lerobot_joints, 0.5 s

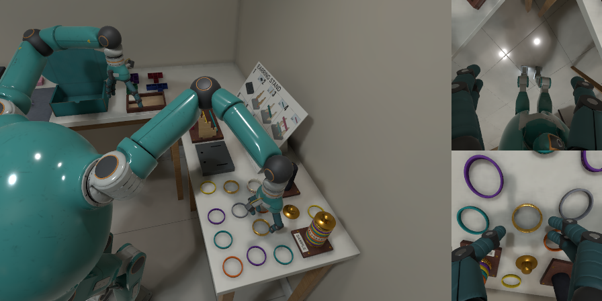R joints 140 41 107 110 72 73 3, 281 -588 59, 1 0 -100, 49 87 1, 61, tips 0 -40 145, 12 39 146, -12 39 146. L joints 135 60 -71 107 -66 99 -9, 439 80 190, 0 0 -100, 0 -100 0, 126, tips 0 75 145, 12 -74 147, -12 -74 147. Torso joints 342. Base. Camera -178 -640 758, 67 29 -69, 45 -89 6
{"right_j1.pos": 140.2, "right_j2.pos": 41.1, "right_j3.pos": 107.0, "right_j4.pos": 110.5, "right_j5.pos": 71.8, "right_j6.pos": 73.4, "right_j7.pos": 2.6, "right_grip.pos": 48, "right_thumb_x.pos": 0.0, "right_thumb_y.pos": -39.6, "right_thumb_z.pos": 145.4, "right_index_x.pos": 11.5, "right_index_y.pos": 38.6, "right_index_z.pos": 146.4, "right_middle_x.pos": -11.5, "right_middle_y.pos": 38.6, "right_middle_z.pos": 146.4, "left_j1.pos": 135.1, "left_j2.pos": 59.5, "left_j3.pos": -71.4, "left_j4.pos": 107.4, "left_j5.pos": -65.6, "left_j6.pos": 98.8, "left_j7.pos": -9.1, "left_grip.pos": 100, "left_thumb_x.pos": 0.0, "left_thumb_y.pos": 75.1, "left_thumb_z.pos": 145.4, "left_index_x.pos": 11.5, "left_index_y.pos": -74.1, "left_index_z.pos": 146.5, "left_middle_x.pos": -11.5, "left_middle_y.pos": -74.1, "left_middle_z.pos": 146.5, "t1.pos": 341.8, "forward.pos": 0.0, "left.pos": 0.0, "turn_left.pos": 0.0}

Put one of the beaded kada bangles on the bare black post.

{"right_j1.pos": 136.4, "right_j2.pos": 42.3, "right_j3.pos": 113.2, "right_j4.pos": 110.4, "right_j5.pos": 76.1, "right_j6.pos": 69.9, "right_j7.pos": 1.3, "right_grip.pos": 41, "right_thumb_x.pos": 0.0, "right_thumb_y.pos": -34.6, "right_thumb_z.pos": 145.4, "right_index_x.pos": 11.5, "right_index_y.pos": 33.6, "right_index_z.pos": 146.4, "right_middle_x.pos": -11.5, "right_middle_y.pos": 33.6, "right_middle_z.pos": 146.4, "left_j1.pos": 135.1, "left_j2.pos": 59.5, "left_j3.pos": -71.4, "left_j4.pos": 107.4, "left_j5.pos": -65.6, "left_j6.pos": 98.8, "left_j7.pos": -9.1, "left_grip.pos": 100, "left_thumb_x.pos": 0.0, "left_thumb_y.pos": 75.1, "left_thumb_z.pos": 145.4, "left_index_x.pos": 11.5, "left_index_y.pos": -74.1, "left_index_z.pos": 146.5, "left_middle_x.pos": -11.5, "left_middle_y.pos": -74.1, "left_middle_z.pos": 146.5, "t1.pos": 341.7, "forward.pos": 0.0, "left.pos": -0.1, "turn_left.pos": 0.0}
